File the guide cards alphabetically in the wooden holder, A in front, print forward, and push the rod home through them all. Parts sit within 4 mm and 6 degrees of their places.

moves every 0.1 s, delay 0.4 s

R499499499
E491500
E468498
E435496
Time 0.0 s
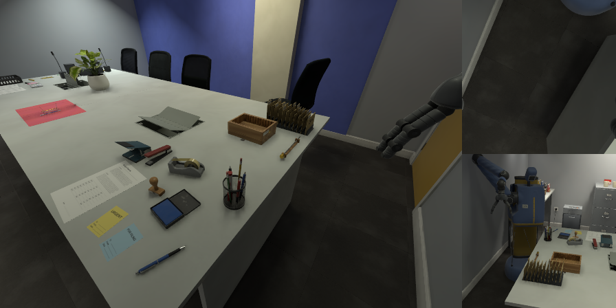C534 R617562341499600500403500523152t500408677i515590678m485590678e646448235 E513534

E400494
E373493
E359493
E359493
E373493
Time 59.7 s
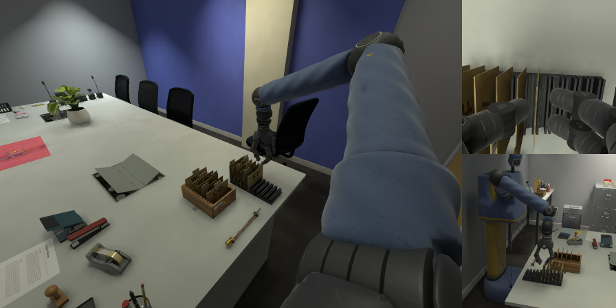C531 R544644471503600497576496435019t500479676i515521678m485520678e596510388 E456531

R500513498t500504500i500496500m500495500
R500511498t500504500i500496500
R501507498i500496500m500495500
R501503497t500504500i500496500m500495500
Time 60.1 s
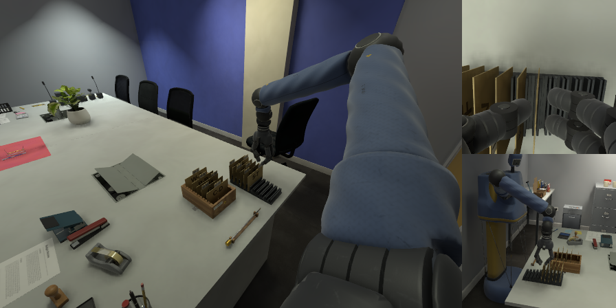C531 R544646471503600497576496435012t500482676i515517678m485517678e596511389 E456531

R501500498t500504500i500496500m500495500
R501499498i500496500m500495500e500507503
Rt500501500i500495500m500499500
Rt500504499i500497499m500496499
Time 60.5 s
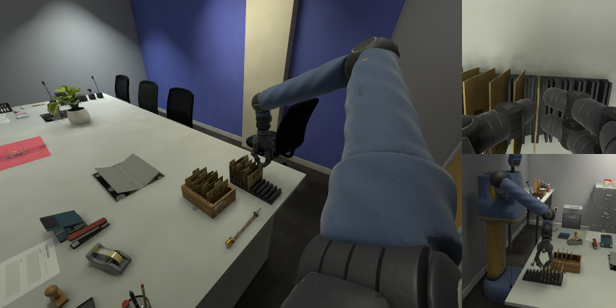C531 R544650471503600497576496435005t500486676i515513678m485513678e595512390 E456531

R500497498t500515493i500490495m500488494
R500495498t500525486i500482490m500480489
R500485498t500528484i500479489m500477488
R500473498
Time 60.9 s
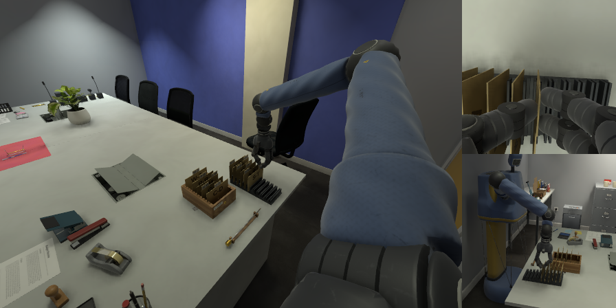C531 R544651471503600497576496435000t500488676i515509678m485510678e596514390 E456531

R500458498
R500448498
R500442498
R498443498500500499500e494478492
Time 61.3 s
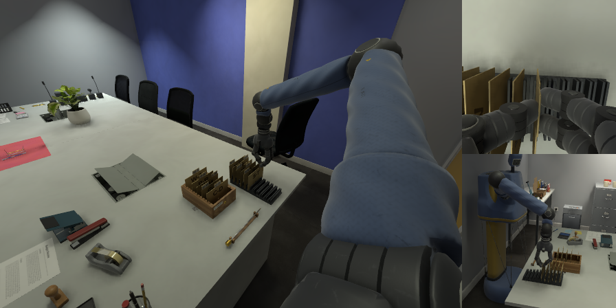C531 R544646470503600497576496435000t500490675i515508677m485508677e597511388 E456531

R492445497
R482450495500500498500e477469494
R468461493e464465497
R455475490e461475503
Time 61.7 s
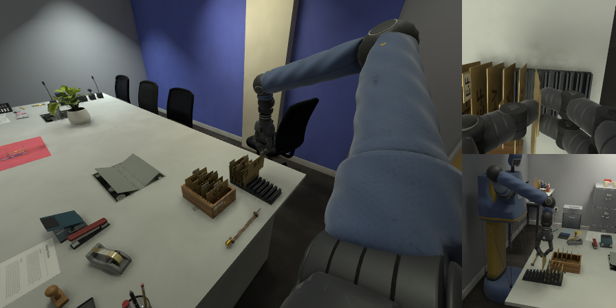C531 R544624470503600498576497435000t500490675i515508677m485508677e599501383 E456531

R447488489500501499500
R446496490
R446499489501500500500
R446498488e465500512
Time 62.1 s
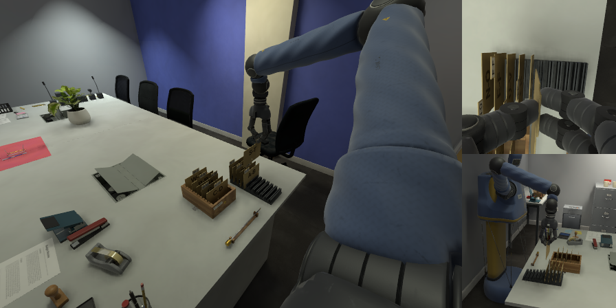C531 R532608468505600498576495435000t500490675i515508677m485508677e588488381 E456531

R445497488501500500500e466505513
R444497489e463505513
R445499489500500500500e460503511
R445499489500500500500e457501509
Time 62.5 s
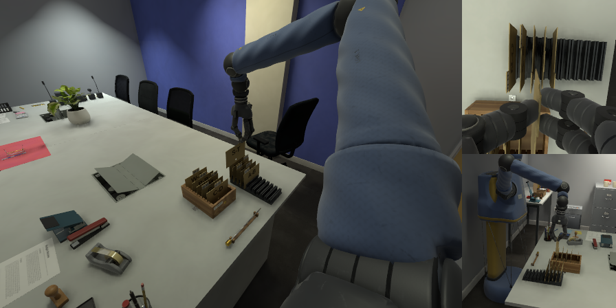C531 R510607464506600499576495435000t500490675i515508677m485508677e574485384 E456531

R446502488501500499500e457503509
R449508489
R460523491
R473537494
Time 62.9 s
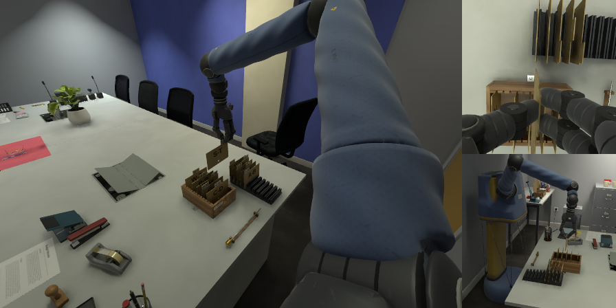C531 R487607460507600499576494435000t500490675i515508677m485508677e558484387 E456531

R487545497
R496543498
R501533498
R501519498
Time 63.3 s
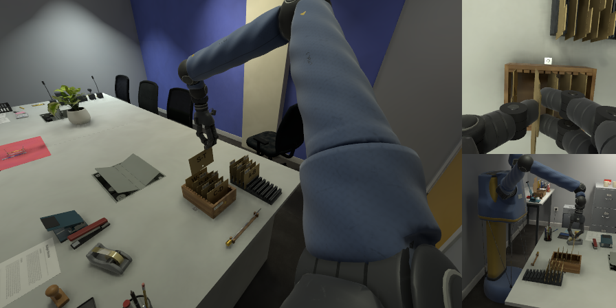C531 R470617457509600500575493435000t500490675i515508677m485508677e544488391 E456531

R500508498
hold
R500498499
hold
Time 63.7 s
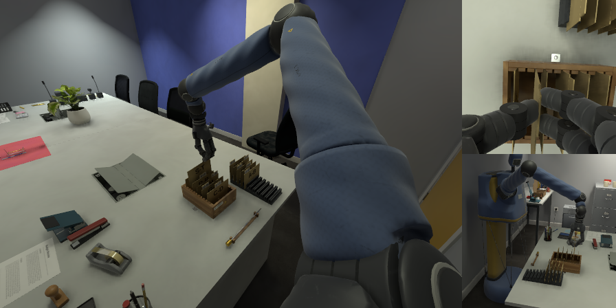C531 R469631456508600500576494435000t500490675i515508677m485508677e541495395 E456531

R500499499
R501503498499499501500
R501506498e499512506
R500508498499500500500e497513506
R499507497499500500500
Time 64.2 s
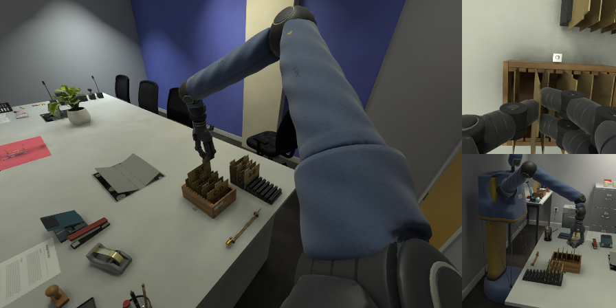C531 R469632457508600500576494435000t500490675i515508677m485508677e542496395 E456531

R499507498499500501500
R501509500499500502500
R502513501498500502500
R503517502498500502500
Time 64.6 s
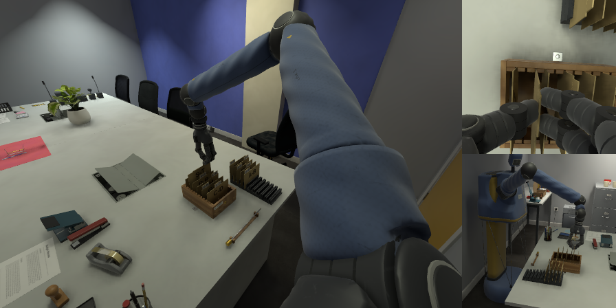C531 R469635456508600499576493435000t500490675i515508677m485508677e542498396 E456531

R502518501498500502500
R501517500
R500512499
R500508499
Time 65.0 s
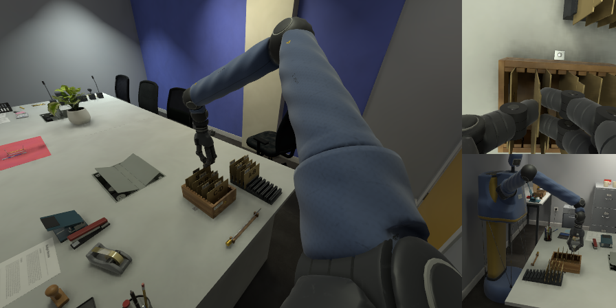C531 R469642457505600496576493436000t500490675i515508677m485508677e542502398 E456531

hold
hold
hold
Rt500514494i500490496m500488495
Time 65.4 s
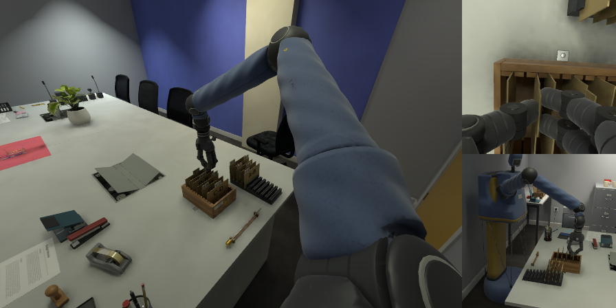C531 R469648457504600495576493436000t500490675i515508677m485508677e542506400 E456531

R500497498t500499500i500499500m500499500
R500494498t500498500i500501500m500501500
R500489499t500498500i500503500m500503500
R501481499t500498499i500504499m500504499
R504473498t500492500i500509500m500510500
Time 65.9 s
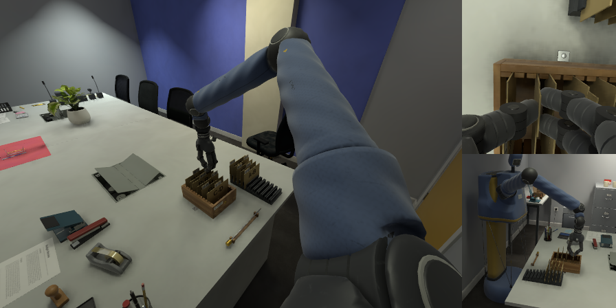C531 R469648457504600495576494436000t500489676i515509677m485509678e542506400 E456531

R519472497t500491500i500509500e519491495
R536477497501500500500t500493501i500507501e534494495
R549487497
R552494497
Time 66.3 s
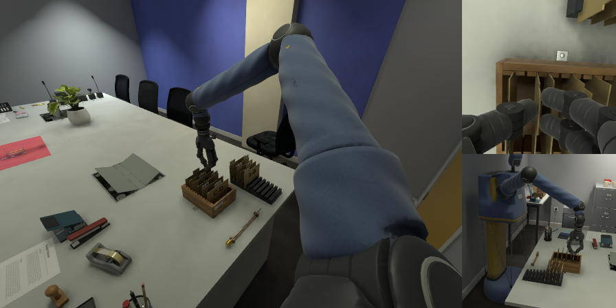C531 R470642457504600495576494436005t500485675i515513677m485513677e544502398 E456531

R551498497
R551499497
R552499497501500500500
R552499497e543510492
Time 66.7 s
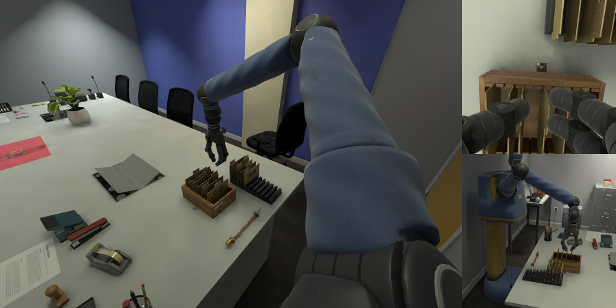C531 R487636457503600496576495436019t500479676i515520678m485520678e561500395 E456531

R551503497e541513492
R547509497e534515494
R532514498
R515515498
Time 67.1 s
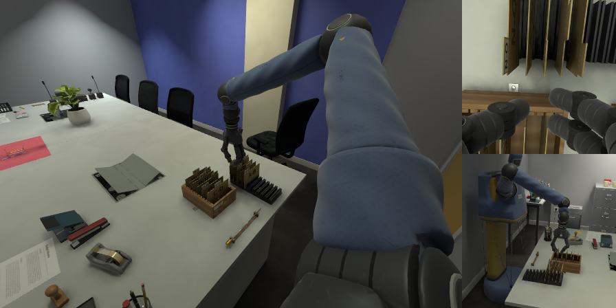C531 R509636456502600497576496436019t500478676i515520678m485520678e581501391 E456531

R503510499
R500502498
hold
hold
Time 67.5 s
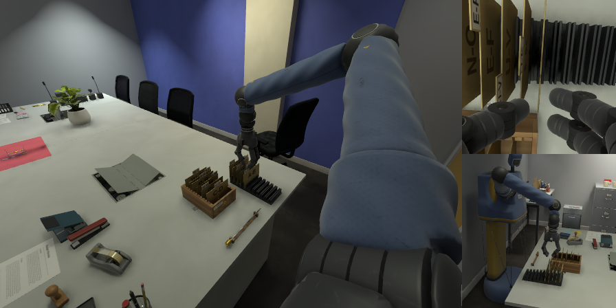C531 R522642456502600497576496436019t500478676i515520678m485520678e591506389 E456531

R501505498t500504500i500496500m500496500
R500512498m500495500
R501515498t500505500i500496500m500495500
R500511499501500500500t500505500i500495500m500495500
